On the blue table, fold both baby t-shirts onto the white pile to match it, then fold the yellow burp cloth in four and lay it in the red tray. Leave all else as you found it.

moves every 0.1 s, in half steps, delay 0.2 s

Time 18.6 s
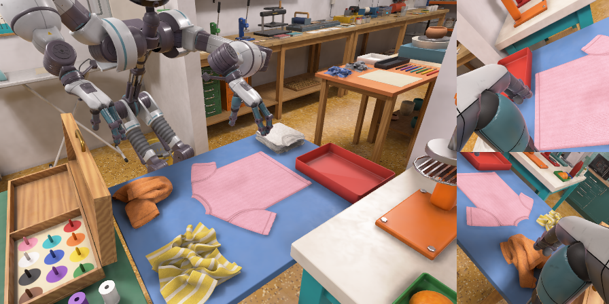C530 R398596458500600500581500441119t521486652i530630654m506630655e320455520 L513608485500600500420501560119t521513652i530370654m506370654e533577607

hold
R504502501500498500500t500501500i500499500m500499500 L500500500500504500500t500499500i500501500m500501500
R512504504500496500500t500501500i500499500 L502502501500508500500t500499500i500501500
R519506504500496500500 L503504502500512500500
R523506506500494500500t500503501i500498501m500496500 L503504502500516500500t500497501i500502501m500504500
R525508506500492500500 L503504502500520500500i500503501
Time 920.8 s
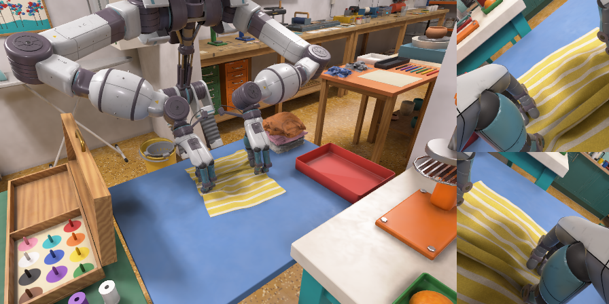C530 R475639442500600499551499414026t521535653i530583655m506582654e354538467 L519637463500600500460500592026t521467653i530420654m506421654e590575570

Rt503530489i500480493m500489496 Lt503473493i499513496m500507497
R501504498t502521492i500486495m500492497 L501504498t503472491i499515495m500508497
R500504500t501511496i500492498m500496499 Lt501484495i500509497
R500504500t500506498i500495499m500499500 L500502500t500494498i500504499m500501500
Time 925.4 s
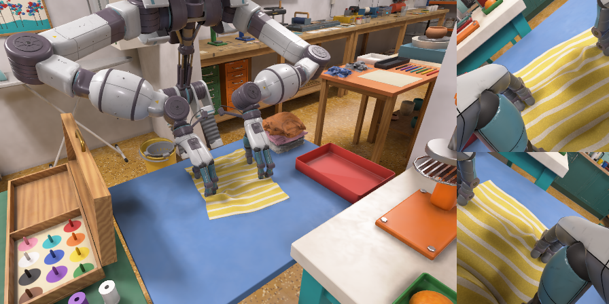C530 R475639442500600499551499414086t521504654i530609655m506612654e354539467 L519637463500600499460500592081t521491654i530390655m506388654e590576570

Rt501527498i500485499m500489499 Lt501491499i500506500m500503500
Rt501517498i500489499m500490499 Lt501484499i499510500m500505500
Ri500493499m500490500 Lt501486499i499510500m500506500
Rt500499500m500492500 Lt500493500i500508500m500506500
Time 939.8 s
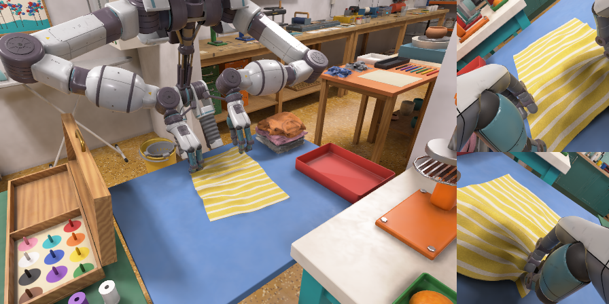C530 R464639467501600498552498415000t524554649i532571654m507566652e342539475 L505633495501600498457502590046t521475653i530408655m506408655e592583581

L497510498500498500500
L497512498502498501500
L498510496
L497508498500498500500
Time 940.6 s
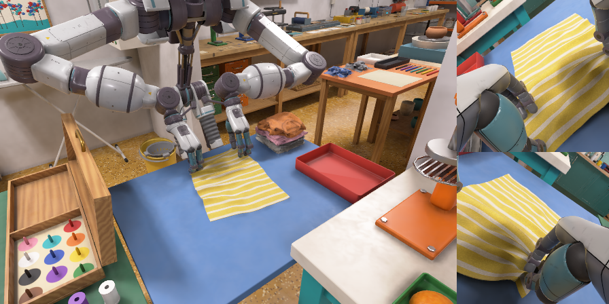C530 R464639467501600498552498415000t524554649i532571654m507566652e342539475 L504637494500600499454501589046t521475653i530408655m506408655e590585580

L500504500
L500506500
L500506500
L500506500
Lt501501500
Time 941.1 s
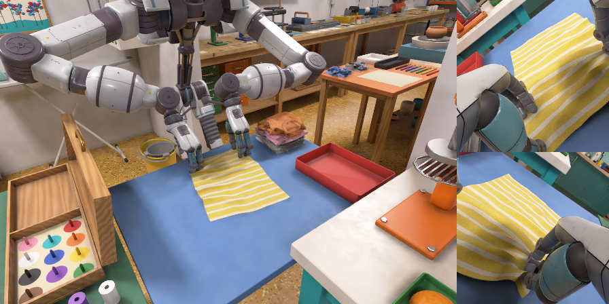C530 R464639467501600498552498415000t524554649i532571654m507566652e342539475 L504637494500600499454501589047t521475653i530408655m506408655e590585580

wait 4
Lt502501501
Lt501500501i500501500
Lt501494499i500505499m500502499
Lt501488498i500509498m500505499
Lt502487497i500509498
Lt501486497i500508498m500505499
Lt501492499i500505500m500504500
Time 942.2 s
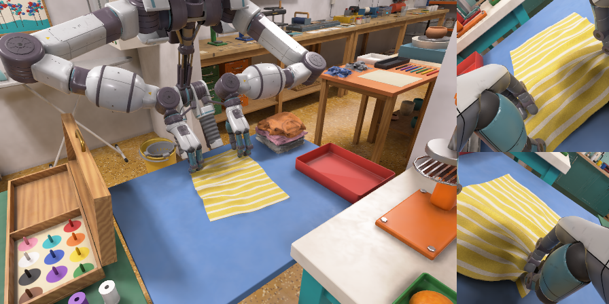C530 R464639467501600498552498415000t524554649i532571654m507566652e342539475 L504637494500600499454501589039t521471653i530413654m506410654e590585580

L502504501t500499501i500501501m500502500
Lt500504502i500499501
L500506500i500499501m500501501
L500506500t499505502i500499501
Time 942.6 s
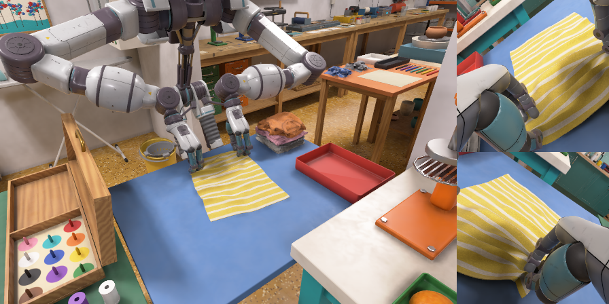C530 R464639467501600498552498415000t524554649i532571654m507566652e342539475 L504638494500600499454501589022t522460651i530420653m506415653e590585580

R501502498
Lt500506501i500497500m500499500
Lt499508501i500495500m500498500
Lt499509501i500494500m500497500
L500506500t500510502i500495501m500497501
Lt500510502i500496501
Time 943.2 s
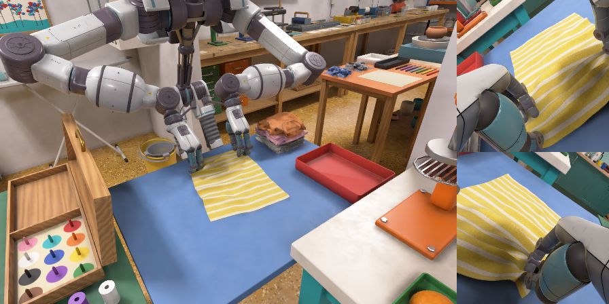C530 R464639467501600498552498415000t524554649i532571654m507566652e342539475 L504638494500600499454501589026t522463652i530417654m506415654e590585580

Lt500508502i500499501m500500501
L500506503
Lt500501501i500503500m500502500
Lt500495499i500504499m500503499
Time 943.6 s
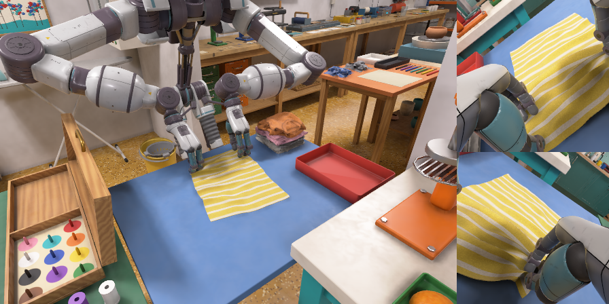C530 R464639467501600498552498415000t524554649i532571654m507566652e342539475 L504637493500600499454501589035t521468653i530412655m506413655e590585580

L499506502t501489497i500507498m500504498
Lt501488497i500507498m500504498
L501504498t501488498i500507499m500504499
Lt501486497i500509498m500505499
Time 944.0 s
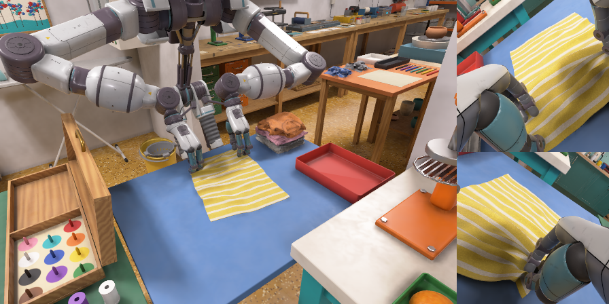C530 R464639467501600498552498415000t524554649i532571654m507566652e342539475 L504637494500600499454501589029t521466653i530417654m506416654e590585580

L500504500t501490497
L500504500t500496499i500504499m500503500
Lt499504502i500499501m500501501
L500504500t499507503i500496502m500499501
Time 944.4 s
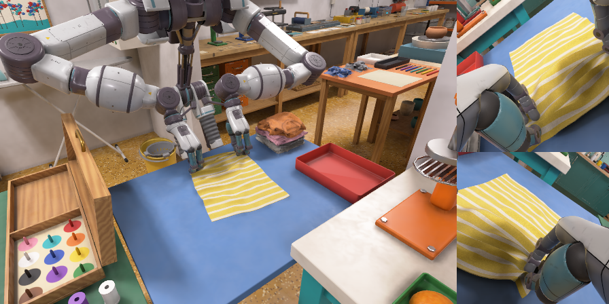C530 R464639466501600498552498415000t524554649i532571654m507566652e342539475 L504638494500600499454501589006t523450649i530426652m506421653e590585581

Lt499507503m500500501
L500506500t499506502
hold
Lt499507502i500497501m500499501
Lt499510502i500495501m500497501
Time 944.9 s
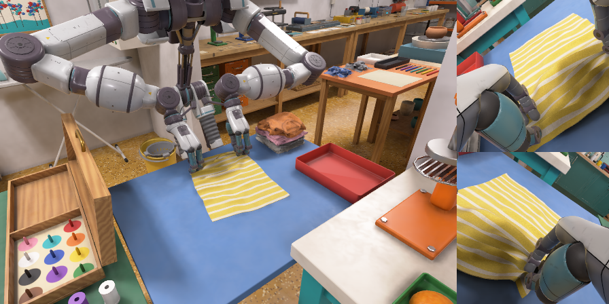C530 R464639467501600498552498415000t524554649i532571654m507566652e342539475 L504638494500600499454501589010t522454651i530424653m506423654e589585581

L500506503t499511502i500494501m500496501
L500506503t500511502i500495501
Lt500510502i500496501m500496501
L500506500i500497501m500498500
Lt501509502
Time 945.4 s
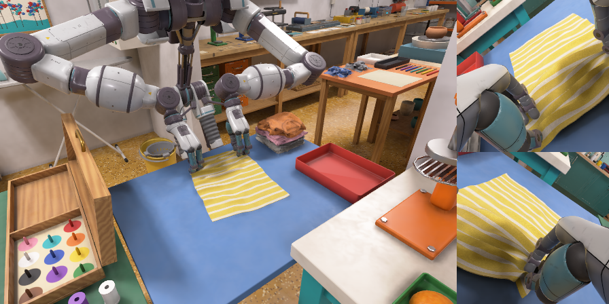C530 R464639467501600498552498415000t524554649i532571654m507566652e342539475 L504638494500600499454501589018t521459652i530421654m506420654e590585581

L500506500t501502501i500501500m500502500
Lt501496500i500503500m500501500
Lt502486497i500509498m500504499
L500504500t503477493i500514496m500507498
Lt503478492i500514495m500508497
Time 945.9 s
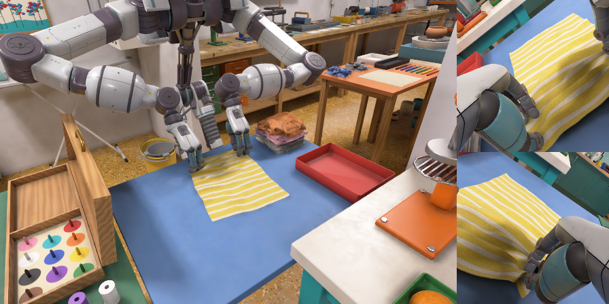C530 R464639467501600498552498415000t524554649i532571654m507566652e342539475 L504637494500600499454501589022t521463653i530420654m506420654e590585581

L500504500t501487495i500508497m500506498
Lt500496499i499504499m500502500
L500504500t500501501i499501500
Lt499504502i500499501m500500501
